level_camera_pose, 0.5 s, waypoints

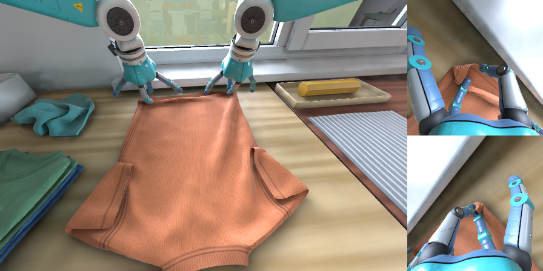R 84 228 429, -5 94 34, 12 34 -93, 0, tips 0 -7 125, 75 0 122, 0 2 126, -75 0 121. L -167 229 410, -5 94 33, -12 -34 93, 26, tips 0 20 123, 96 0 108, 0 -20 123, -94 0 111. Base. Head -8 45. Camera 254, 0 71 71, 100 0 0
R521557357495594534512534407000t500500500i500500500m500500500r500500500 L458557352495594533488466593026t500500500i500500500m500500500r500500500 B500500500 E500500

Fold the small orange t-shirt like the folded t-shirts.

Rt500535469i501500500m500452449 L458549351496595531495469595033t500504500m500496500r497500498 E499500
